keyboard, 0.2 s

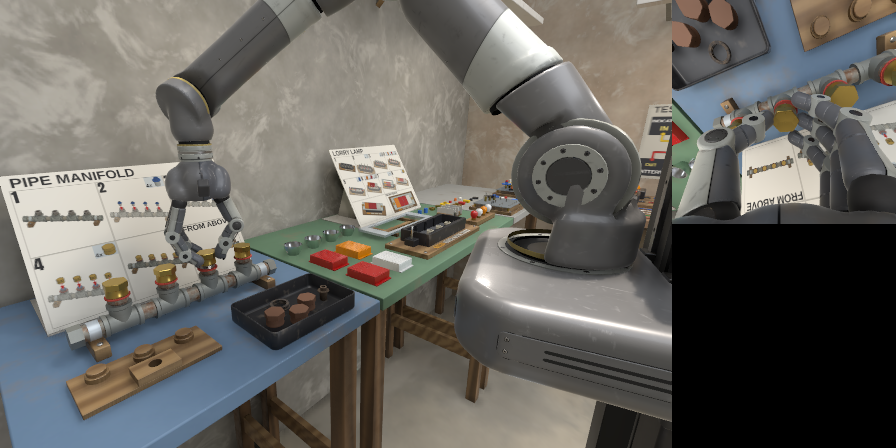R -255 233 640, 0 100 -1, -92 0 -38, 29, tips 0 -25 175, 30 18 176, 0 27 178, -30 17 176. Base. Camera 1199, 0 27 96, 100 1 0

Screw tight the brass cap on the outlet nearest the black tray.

> e23 x14 thumb 0 -4 1 index 0 4 1 middle 0 3 1 ring 0 2 0
